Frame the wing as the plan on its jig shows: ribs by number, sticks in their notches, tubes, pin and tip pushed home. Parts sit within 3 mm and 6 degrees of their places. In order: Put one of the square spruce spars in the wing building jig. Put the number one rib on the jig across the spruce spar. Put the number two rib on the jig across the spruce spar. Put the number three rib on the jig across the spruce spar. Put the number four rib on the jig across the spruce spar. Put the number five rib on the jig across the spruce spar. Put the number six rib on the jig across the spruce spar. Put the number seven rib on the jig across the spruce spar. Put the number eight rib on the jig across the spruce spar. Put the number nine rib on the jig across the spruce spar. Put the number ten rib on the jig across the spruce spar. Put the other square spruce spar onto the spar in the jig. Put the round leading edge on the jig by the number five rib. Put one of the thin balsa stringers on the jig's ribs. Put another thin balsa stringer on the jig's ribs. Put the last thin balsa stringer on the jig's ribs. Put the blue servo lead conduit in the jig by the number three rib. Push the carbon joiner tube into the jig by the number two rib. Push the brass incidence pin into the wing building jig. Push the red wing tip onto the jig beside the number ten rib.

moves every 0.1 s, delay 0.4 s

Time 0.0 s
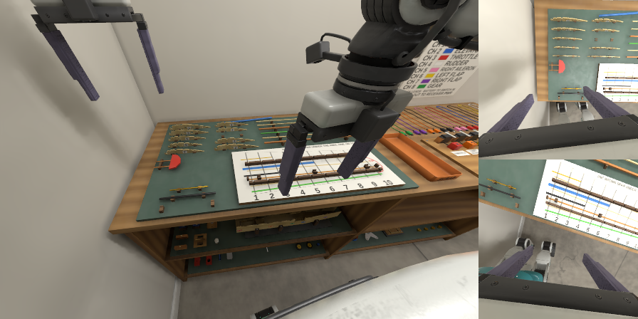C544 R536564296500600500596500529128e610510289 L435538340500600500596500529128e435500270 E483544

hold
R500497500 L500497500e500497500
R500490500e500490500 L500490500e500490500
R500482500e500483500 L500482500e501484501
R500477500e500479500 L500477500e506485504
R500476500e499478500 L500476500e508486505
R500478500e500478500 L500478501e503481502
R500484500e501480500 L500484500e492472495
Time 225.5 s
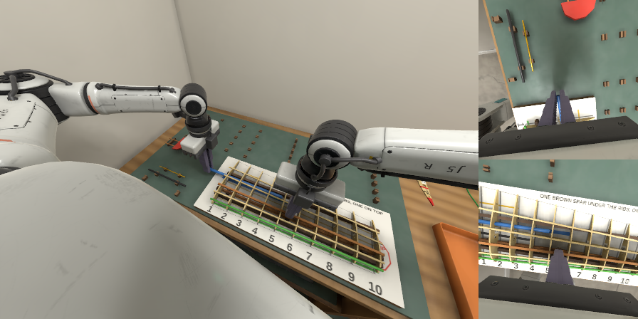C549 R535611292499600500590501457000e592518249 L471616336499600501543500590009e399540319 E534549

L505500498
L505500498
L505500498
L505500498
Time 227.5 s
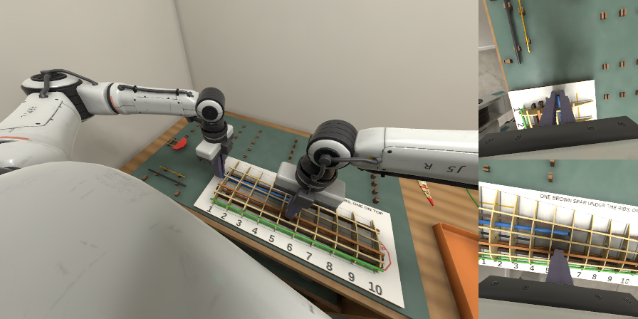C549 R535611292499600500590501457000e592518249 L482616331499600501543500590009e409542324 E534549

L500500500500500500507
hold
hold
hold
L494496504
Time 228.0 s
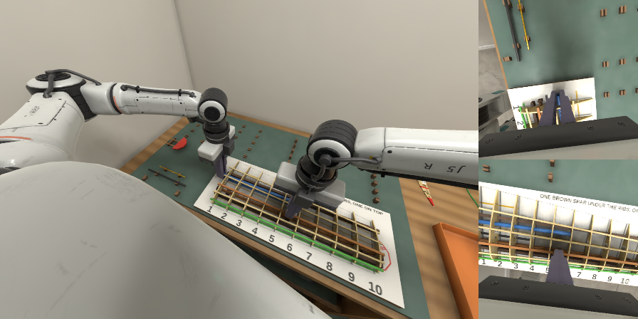C549 R535611292499600500590501457000e592518249 L483616330499600501543500591009e410542325 E534549

L486490507500500500504
L477484507
L470481505
L462488505
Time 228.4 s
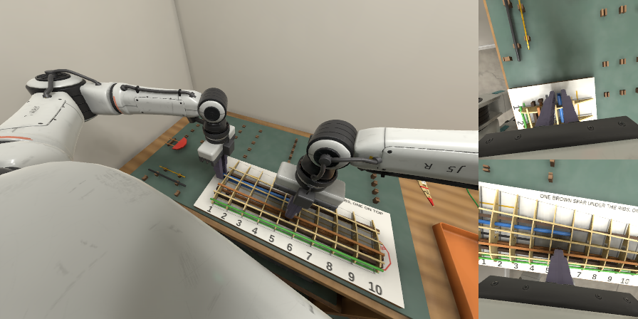C549 R535611292499600500590501457000e592518249 L483616330499600501543500590016e410542325 E534549

L454499506
L449504506499500500500
L449504506
L450504505500500500500
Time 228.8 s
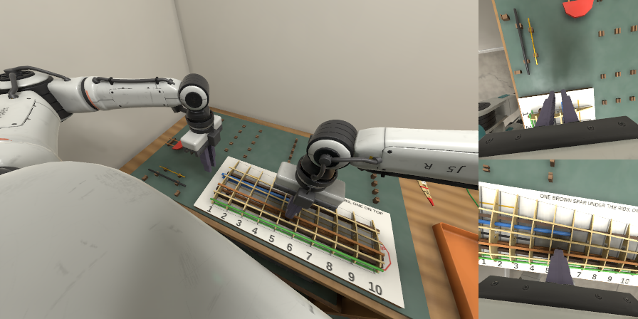C549 R535611292499600500590501457000e592518249 L472609333499600501543499590019e401539320 E534549

L450505506
L449505506500500500500e478497463
L449504506
L453504506
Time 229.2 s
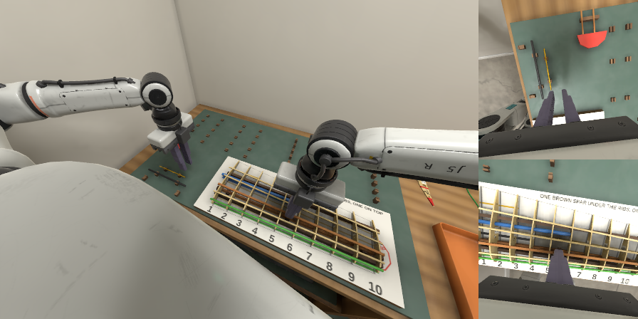C549 R535611292499600500590501457000e592518249 L450610335500600500543500590020e385536304 E534549

L458504504
L467503504499501500500
L476502503
L485501502
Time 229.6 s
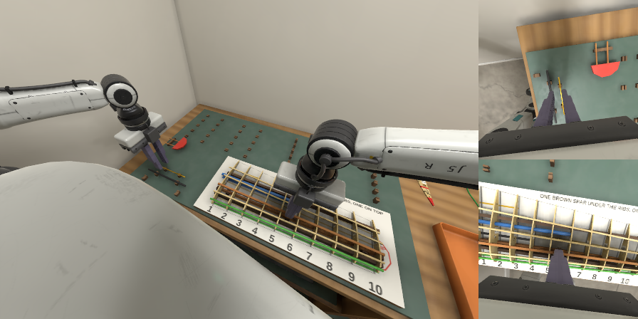C549 R535611292499600500590501457000e592518249 L427612338501600501543499590020e375534287 E534549

L493501501
hold
hold
hold
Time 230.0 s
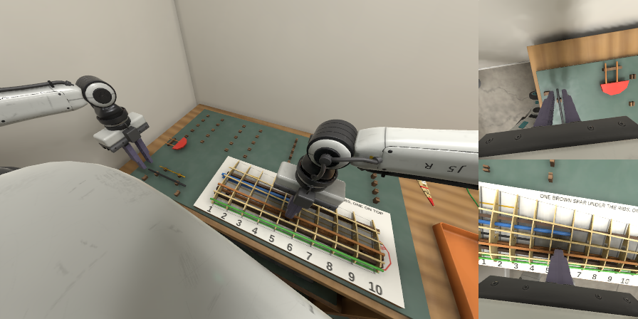C549 R535611292499600500590501457000e592518249 L414613339501600500544500590020e372532279 E534549

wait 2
L500509501
L500517501500499500500
L500518501
L500515501501500501500
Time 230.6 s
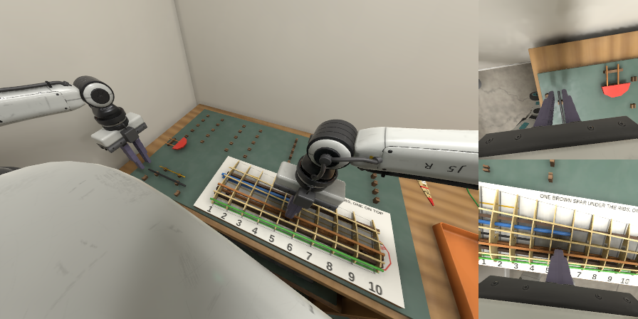C549 R535611292499600500590501457000e592518249 L413613339501600500544500590020e372532278 E534549

L500509500
L501503500500500500500
hold
hold
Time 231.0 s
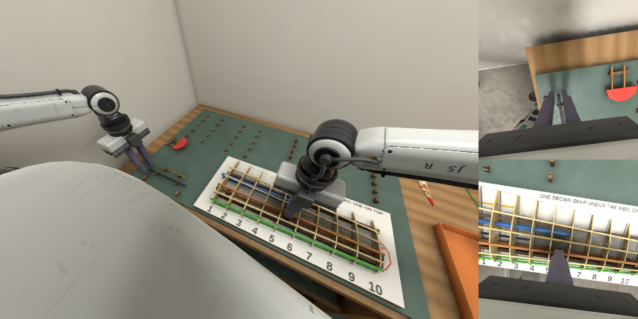C549 R535611292499600500590501457000e592518249 L413619340500600500543500590020e372532279 E534549

L500501501500500500480
Le499505499
L500500500
hold
hold
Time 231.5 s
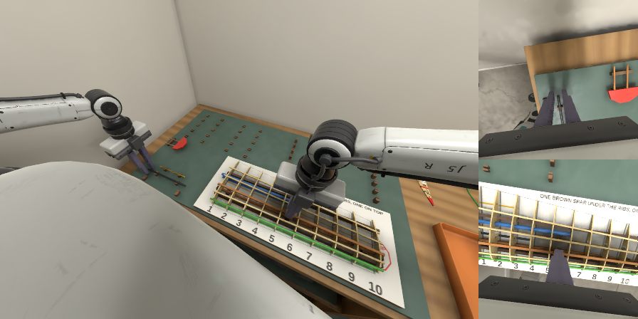C549 R535611292499600500590501457000e592518249 L413621340500600500543500590020e372532280 E534549

hold
hold
hold
L502488501
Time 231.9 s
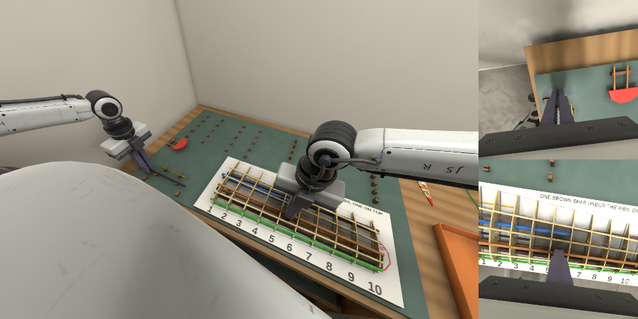C549 R535611292499600500590501457000e592519249 L413621340500600500543500590006e372533280 E534549

L508478501
L525485502
L542496505
L547501506
L545501505500499500500
L536501501
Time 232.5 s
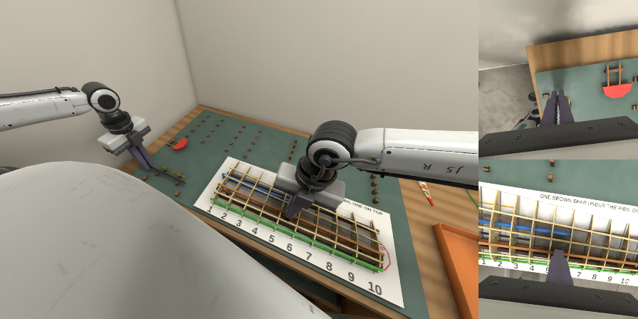C549 R535611292499600500590501457000e592519249 L416615340500600501543500590006e372533280 E534549

L528501498500500499500
L522501495
L518500493
L511500495
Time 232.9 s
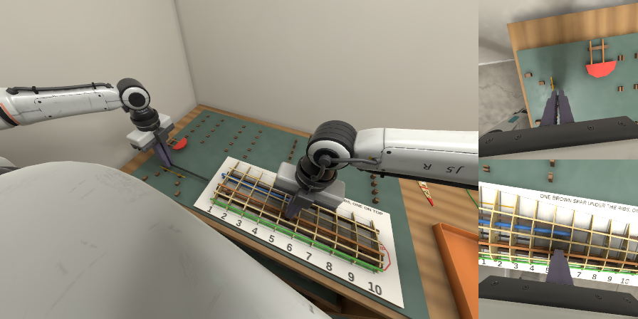C549 R535611292499600500590501457000e591519249 L435615342499600500542500591006e378535293 E534549

L505500498
hold
hold
hold
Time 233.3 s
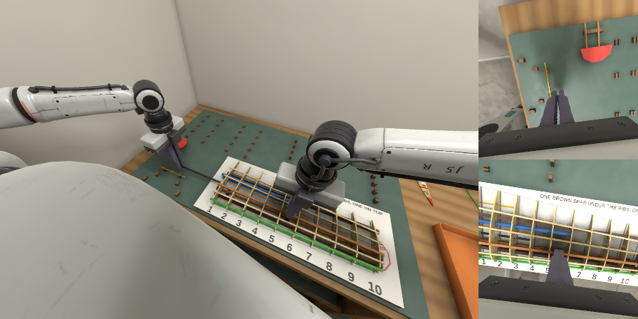C549 R535611292499600500590501457000e591519249 L444615339500600500542500591006e381536299 E534549

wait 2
L501501500
L503501500
L504501500
L505500499
L505500498
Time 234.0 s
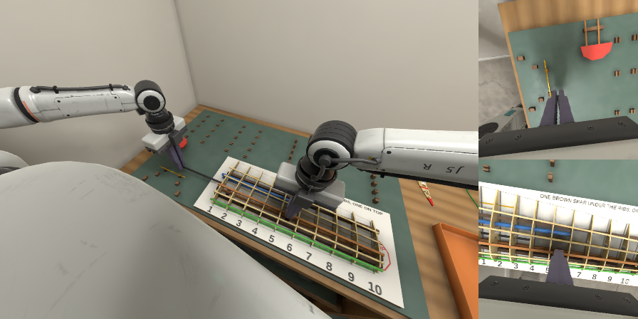C549 R535611292499600500590501457000e592519249 L445615339500600500542500591006e382536300 E534549

L505500498
L505500498
hold
hold
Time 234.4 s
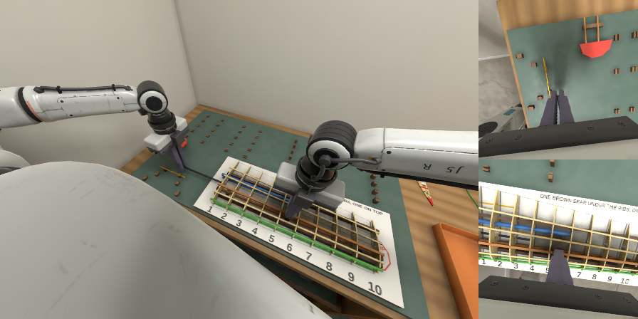C549 R535611292499600500590501457000e592519249 L447616339500600500542500591006e382536301 E534549

L501501500500500500508
L507501497
L515500493
L520500491
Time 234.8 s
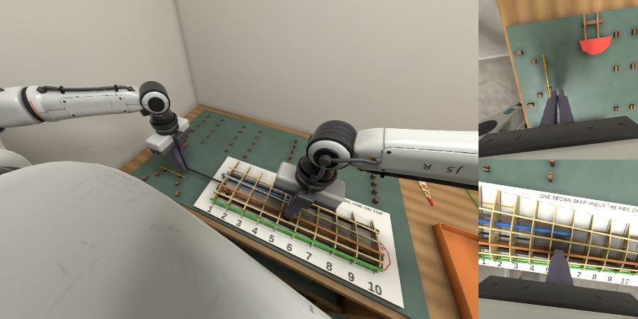C549 R535611292499600500590501457000e592519249 L448616338500600500542500591006e383536302 E534549

L521500490
L522500489
L522500490
L523501490
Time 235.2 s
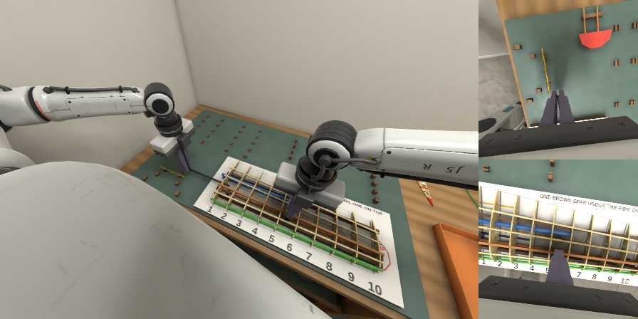C549 R535611292499600500590501457000e592519249 L453616336500600500542500591006e385537304 E534549

L523501489
L523500489
L522500490
L522500490
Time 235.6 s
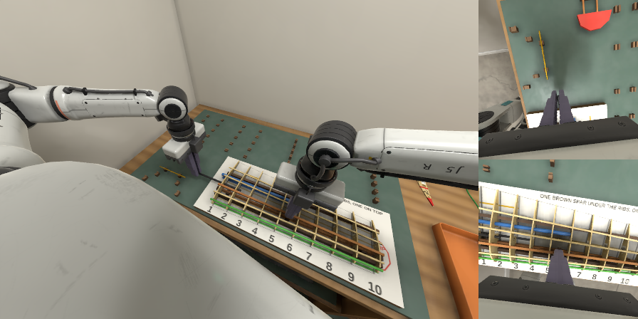C549 R535611292499600500590501457000e592519249 L462616331500600501542500591006e390538310 E534549

L522500490
L518500492e517499512
L513500494
L508500497
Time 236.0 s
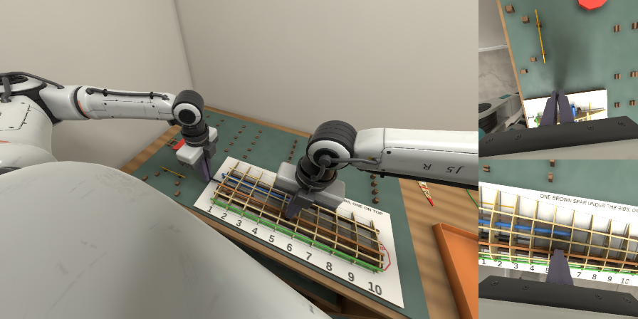C549 R535611292499600500590501457000e592519249 L472616326500600500542500591006e397540317 E534549

L504501499
hold
hold
hold
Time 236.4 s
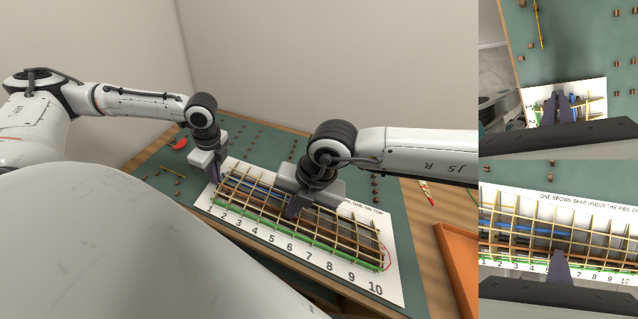C549 R535611292499600500590501457000e591518249 L479615323500600501542500591006e404540322 E534549

L500500500500500500510
L500500500500500500506
hold
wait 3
L496497503
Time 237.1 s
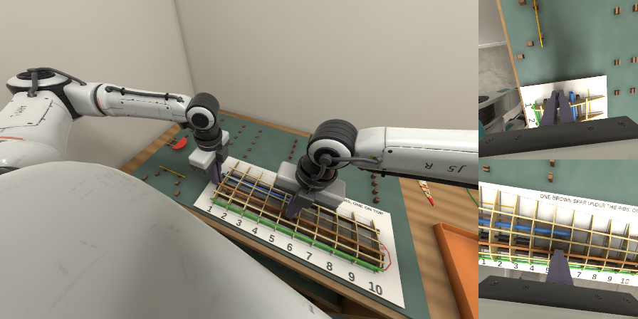C549 R535611292499600500590501457000e592518249 L480615322500600500542500591006e405540322 E534549

L488491506
L479487509500500500506
L471485511
L463489514
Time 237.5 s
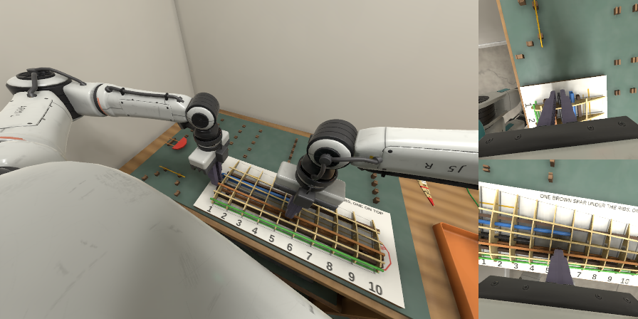C549 R535611292499600500590501457000e592518249 L480615322500600500542500591012e405540322 E534549

L456498516
R500503500 L452504517
L451506517
R500504500 L451506517
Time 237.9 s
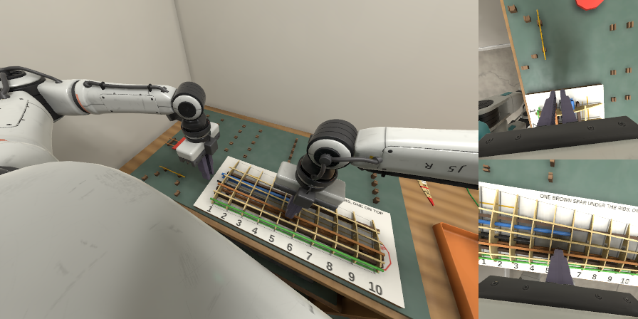C549 R535611292499600500590501457000e592518249 L471610326500600501542499591018e397538316 E534549

L452506518
L454505517
L457505515500501501500e488500479
L465504513
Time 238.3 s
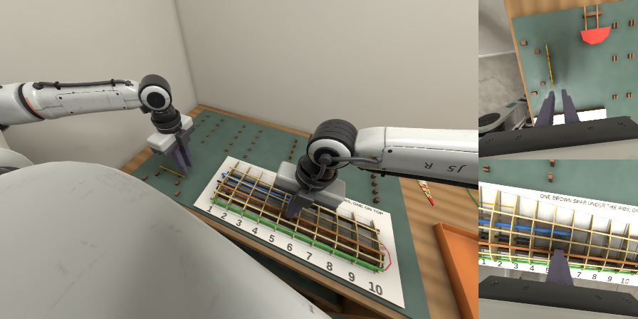C549 R535611292499600500590501457000e591518249 L451610333501600500542499591018e383536301 E534549

L474503510500500500500
L483502506
L492501503
L497501502
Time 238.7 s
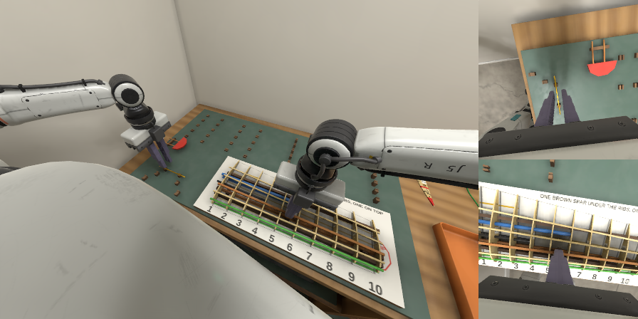C549 R535611292499600500590501457000e591518249 L430613341500600500543500590018e376534289 E534549

hold
hold
hold
hold
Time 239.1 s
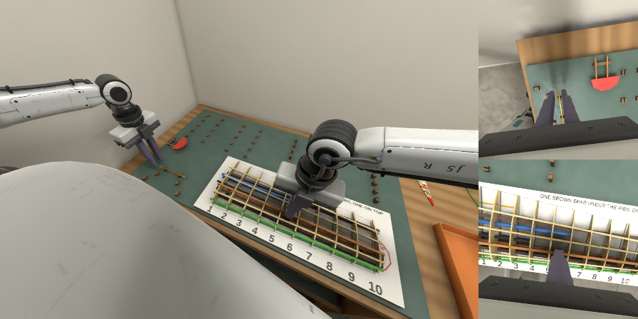C549 R535611292499600500590501457000e591518249 L422613343501600500543500590018e374534286 E534549

hold
L500509500
L500517500
L500518501
L500515500
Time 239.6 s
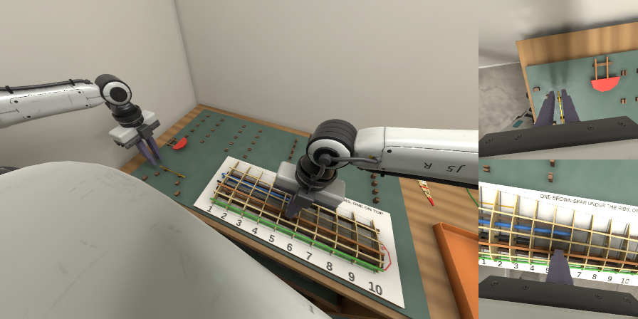C549 R535611292499600500590501457000e591518249 L422614344500600500543500590018e374534286 E534549

L501509500
hold
L500501501
L500501501500500500482
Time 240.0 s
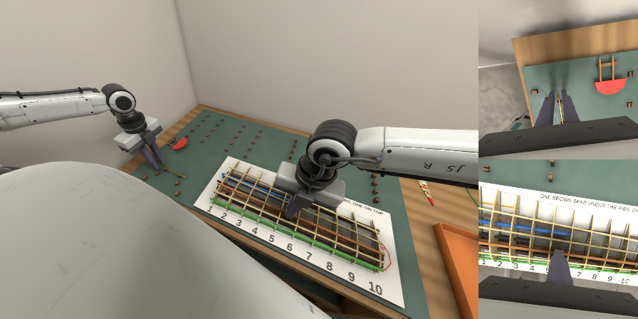C549 R535611292499600500590501457000e591518249 L422620344500600500543500590018e375534287 E534549

hold
L500500500
hold
hold
hold
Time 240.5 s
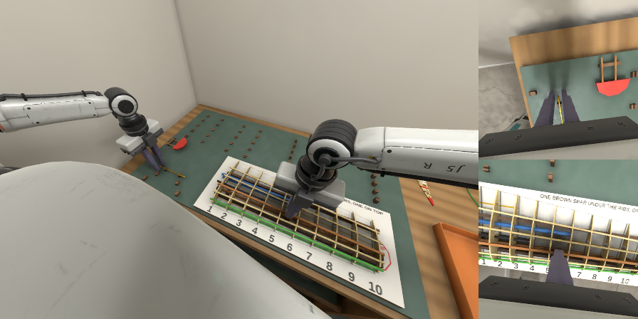C549 R535611292499600500590501457000e591518249 L422622344500600500543500590018e375534288 E534549

L504490502
L511481504
L528487509
L542497514
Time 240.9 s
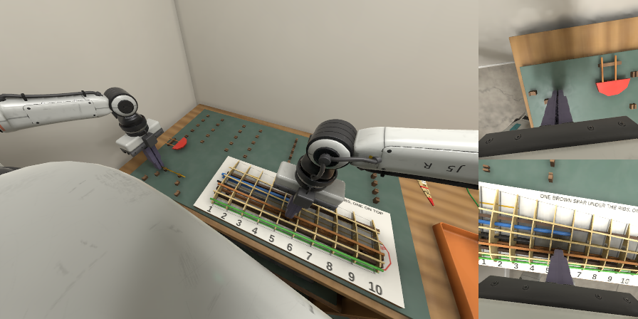C549 R535611292499600500590501457000e591518249 L422622344500600500543500590003e375534288 E534549

L548501516
L549502516
L547502516
L543501514
